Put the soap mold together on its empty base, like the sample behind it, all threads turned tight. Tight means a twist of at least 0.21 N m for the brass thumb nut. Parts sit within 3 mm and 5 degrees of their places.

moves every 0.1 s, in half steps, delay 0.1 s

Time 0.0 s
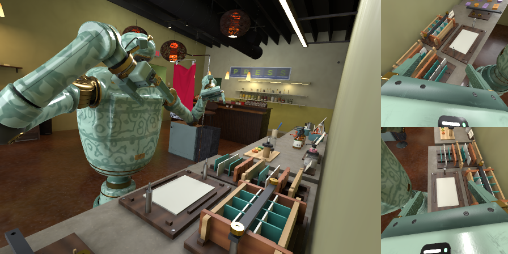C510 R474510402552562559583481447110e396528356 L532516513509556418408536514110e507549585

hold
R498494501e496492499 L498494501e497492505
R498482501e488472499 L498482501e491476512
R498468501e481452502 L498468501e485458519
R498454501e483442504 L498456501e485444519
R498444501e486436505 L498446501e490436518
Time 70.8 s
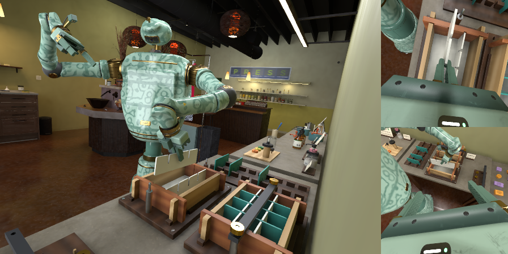C510 R393480455575562477485481403110e319490515 L495565429528588538581500441005e536503452

hold
hold
hold
L501498502
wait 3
L500506502
L498514501
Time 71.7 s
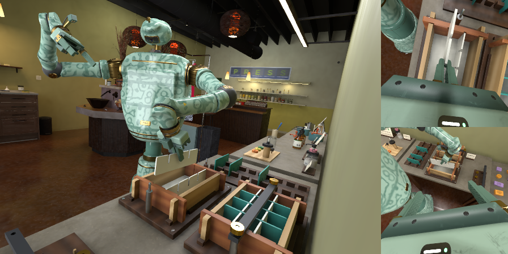C510 R393480455575562477485481403110e319490515 L496565429528588538581500441005e536503452

L498520501
L500520502
L501516502
L503508505
hold
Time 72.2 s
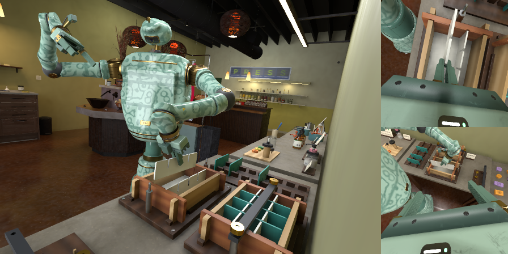C510 R393480455575562477485481403110e319490515 L495569429528588539581500441005e535506453

L501504502502500499500
L500508500505500497500
L500514500507500496500
L499522498507500496500
L498532500505500495500
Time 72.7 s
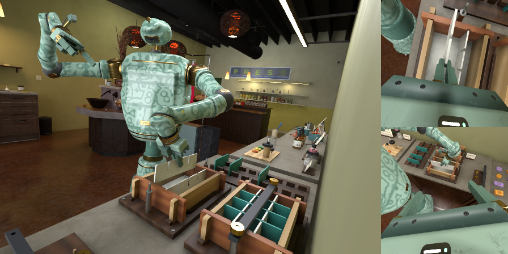C510 R393480455575562477485481403110e319490515 L495572429529586541581501441005e533507453

L498540500
L500542500
L500540500
L500536500
L500526500
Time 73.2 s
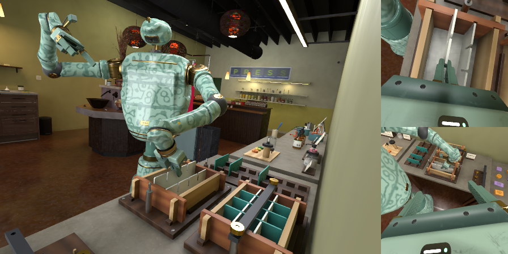C510 R393480455575562477485481403110e319490515 L495583429531584544581501441005e527514454

L500516500
L500506500
hold
hold
L500502500500500500519
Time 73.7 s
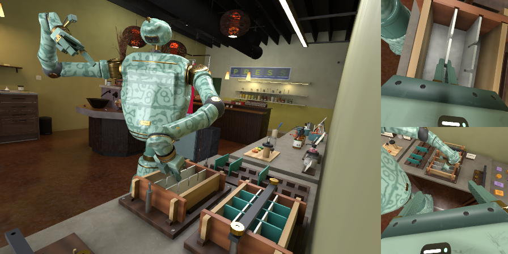C510 R393480455575562477485481403110e319490515 L495586429531585543581500441005e526516454

hold
hold
hold
L501494502
L501470502e515490499
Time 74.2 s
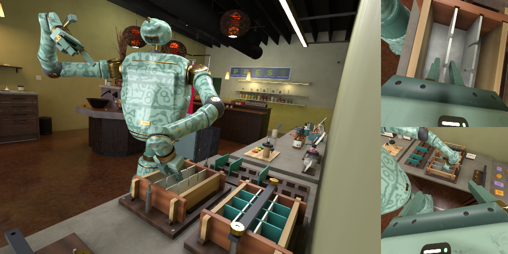C510 R393480455575562477485481403110e319490515 L495586429531585543581500441024e526516454

L506446501
L526436510
L552444523
L579460533
L598476539504500499500
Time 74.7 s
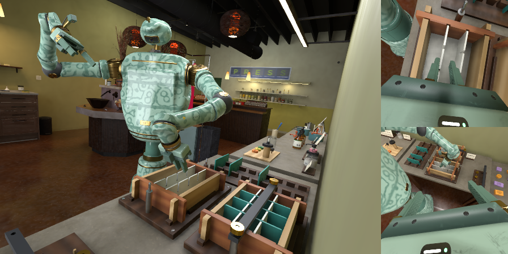C510 R393480455575562477485481403110e319490515 L500574431531585543581500441024e535509454

L606490545
L608498546
L610504546502500499500
L608506546e574490562
L609508544502500499500e567490565
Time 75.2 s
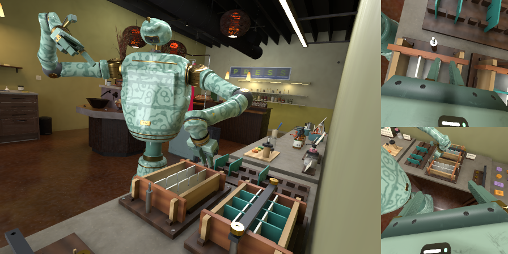C510 R393480455575562477485481403110e319490515 L530572443532584544581500441024e563503470

L607508544e561486566
L609508544502500499500
L609506544
L607502544
L607500544500500498500
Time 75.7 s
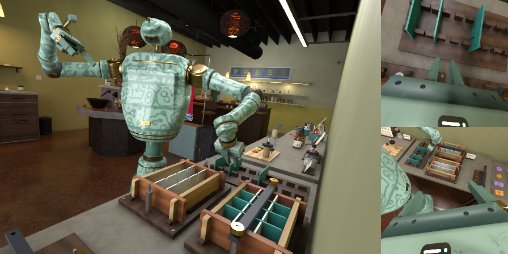C510 R393480455575562477485481403110e319490515 L555574453532583545581501441024e574499483

L607500544
L607500544502500499500
L603500543
L596500539500500498500
L581502533500500498500
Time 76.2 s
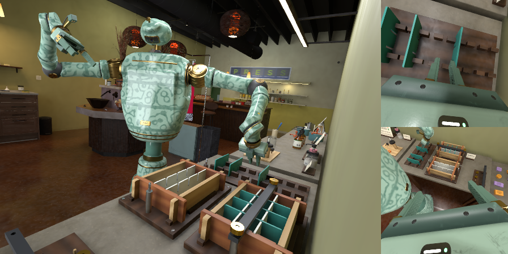C510 R393480455575562477485481403110e319490515 L586575465533582546581500441024e583487498

L562506527
L538508515
L519508507
L507506504
L501502502
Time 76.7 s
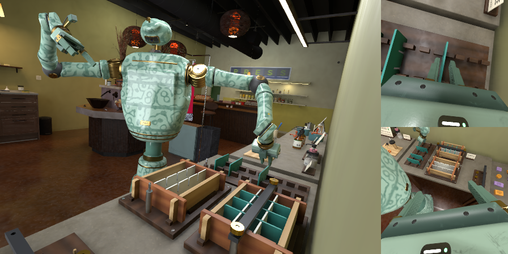C510 R393480455575562477485481403110e319490515 L598576470534582546581500441024e584485500

hold
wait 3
L498500500
hold
hold
hold
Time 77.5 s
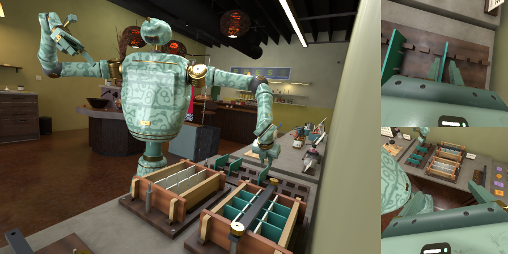C510 R393480455575562477485481403110e319490515 L598577470534582546581500441024e584485500

L498518500
L499536498
L499546498
L500546500
L500536500
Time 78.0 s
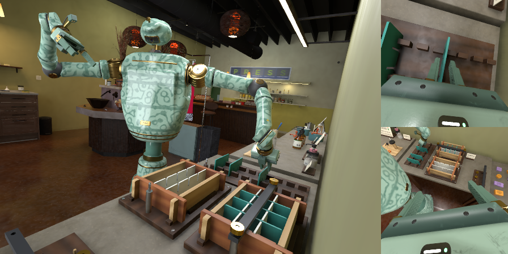C510 R393480455575562477485481403110e319490515 L597584469534582546581500441024e583489498

L500524500
L500512500
hold
hold
L500498502
hold
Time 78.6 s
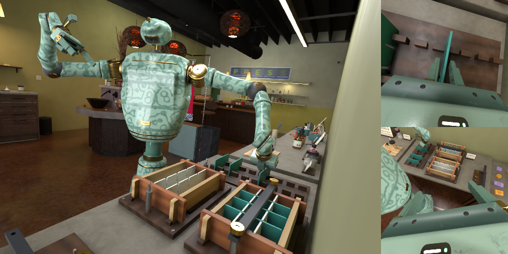C510 R393480455575562477485481403110e319490515 L597589469534582546581500441024e582493496

L500498500500500500476
hold
hold
hold
L500496502
L500476500
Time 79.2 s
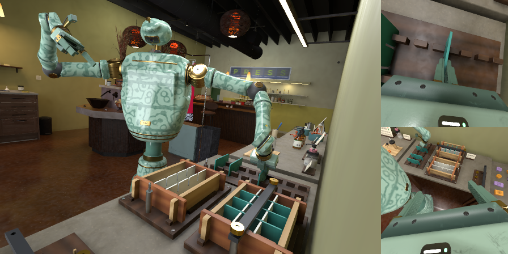C510 R393480455575562477485481403110e319490515 L597589469534582546581500441004e582493496

L498450500
L485426492500508500500
L471414483500518500500
L452418470500528502500
L435430460500536502500
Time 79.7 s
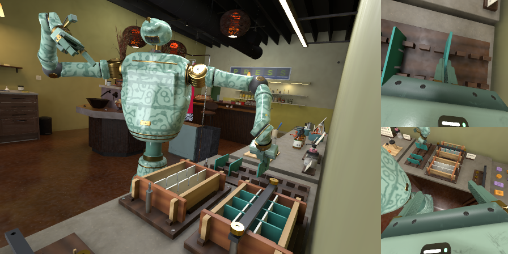C510 R393480455575562477485481403110e319490515 L594575468537582543577499436004e584485500

L425444452500540502500
L418454448500540502500
L414466447500540502500
L410472446500542502500
L408478446499540504500
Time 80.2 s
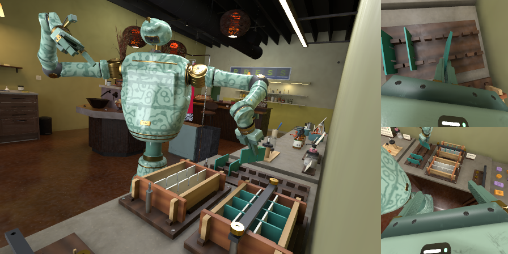C510 R393480455575562477485481403110e319490515 L575560456548583528551499414004e583486497

L408482446499540504500
L406488443500540502500e467536441
L406492445500540502500
L404494445499540504500
L404496445499540504500
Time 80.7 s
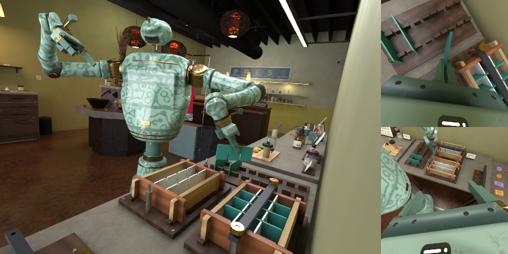C510 R393480455575562477485481403110e319490515 L549556440553585507513500401004e573497481

L404498445499540504500
L404502445500540502500
L406504447500540502500e441524447
L406506447499540504500
L404508447499540504500
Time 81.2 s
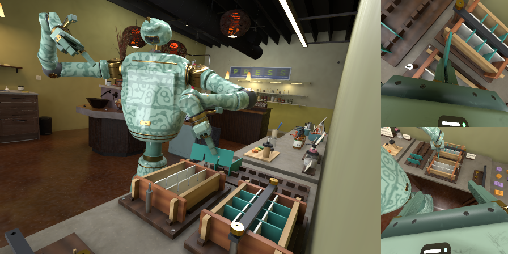C510 R393480455575562477485481403110e319490515 L524556425550586488477500403004e558505466

L403512449499542504500
L405512449499540504500
L411516452501536502500
L425520460501528502500
L441524470500518502500
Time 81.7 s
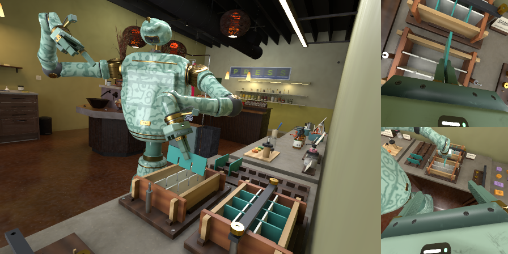C510 R393480455575562477485481403110e319490515 L499560412541587474446500416004e540514459

L467522482
L487520493
L500512500500502502500
hold
hold
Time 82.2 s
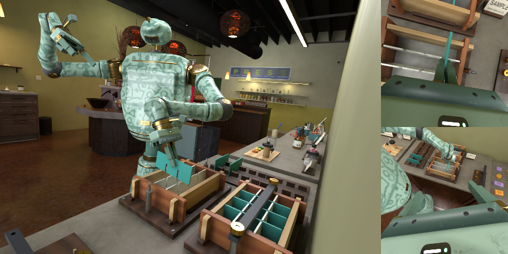C510 R393480455575562477485481403110e319490515 L493564408539587471441499419004e536517458

hold
hold
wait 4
L501506502
L503514503498498500500
L503520503
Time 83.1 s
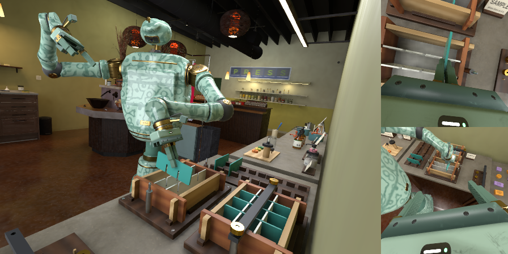C510 R393480455575562477485481403110e319490515 L494566409539587470441499419004e536518459

L501520502
L502514500
L503508497
L503504497500500498500
L502504500499500496500
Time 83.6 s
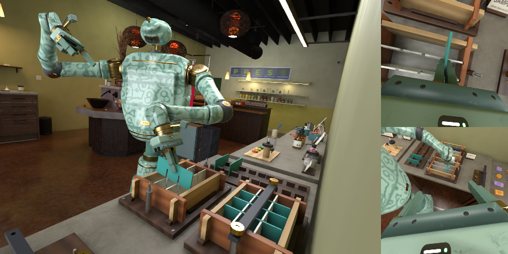C510 R393480455575562477485481403110e319490515 L494569408539587470441499419004e536519460

L500506502496500493500
L497512503492500490500
L495522505492500490500
L497532505494500492500
L497540503
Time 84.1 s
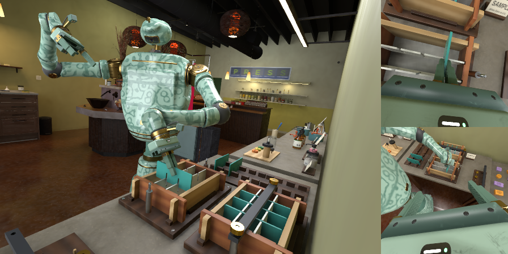C510 R393480455575562477485481403110e319490515 L493574409546582466441499419004e533522460

L500542502
L500540500
L500536500
L500526502498500500500
L500516502
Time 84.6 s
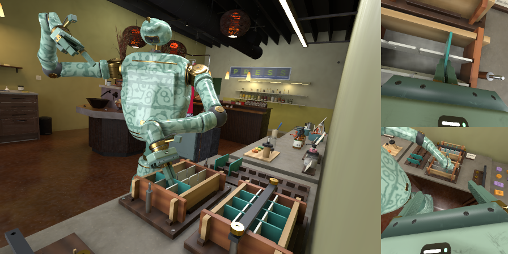C510 R393480455575562477485481403110e319490515 L493584409546582466441499419004e531525462

hold
hold
hold
L502502500500500500520
hold
hold
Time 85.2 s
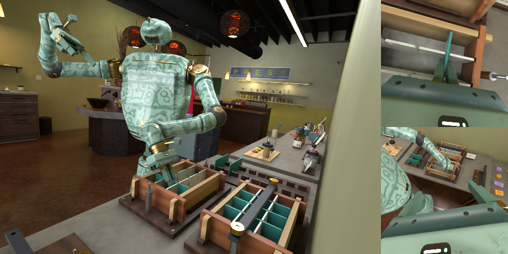C510 R393480455575562477485481403110e319490515 L493585409546582465441499419024e530526462

L500500502
L500494502
L500470502
L503440503500496500500
L515420514500486500500
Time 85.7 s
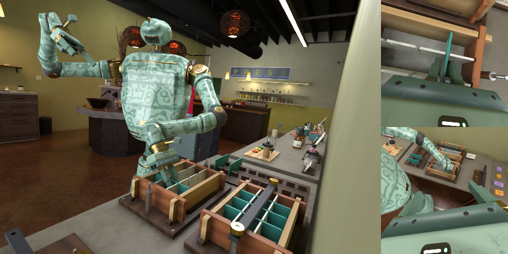C510 R393480455575562477485481403110e319490515 L493581409546582465441499419024e532524462

L529416527500474500500e528462486
L547432546502466500500e544434478
L560456559502464500500e555410474
L572478570502460500500e559418487
L573494575502458500500e555434501
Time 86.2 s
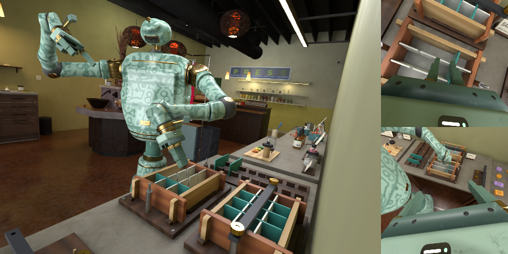C510 R393480455575562477485481403110e319490515 L504565420552582477463498407024e543508458

L572502577502458500500e555452513
L572508577502460500500
L572510577502460500500
L571510576502460500500
L569510576502460500500
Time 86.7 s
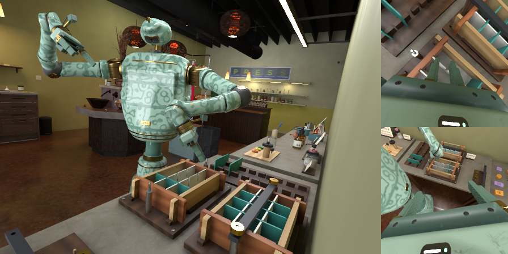C510 R393480455575562477485481403110e319490515 L520566437556583495494499400024e555501462

L567510575502460500500
L567508573502460500500
L567506573500460500500
L567504573500462500500
L567502575500462502500
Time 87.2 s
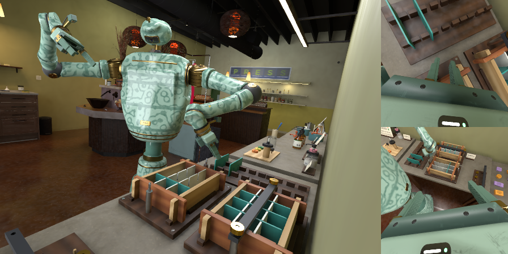C510 R393480455575562477485481403110e319490515 L538568456553583515529499404024e570496475

L565500575500460502500
L565498573502460500500
L566498571502462500500
L563500572500462500500
L562504570500464500500
